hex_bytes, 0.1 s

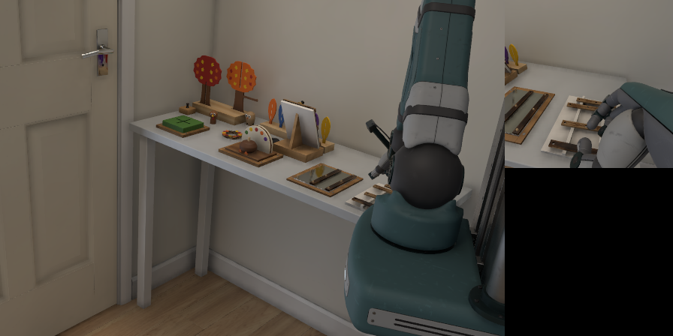R 362 558 1348, -39 82 43, 74 0 67, 7, tips 18 31 106, 18 63 108, 6 43 74. Base. Camera 681, 3 39 92, 100 -9 0

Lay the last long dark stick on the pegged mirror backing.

800800800800800800ED18008008008008008008008008007567FF839
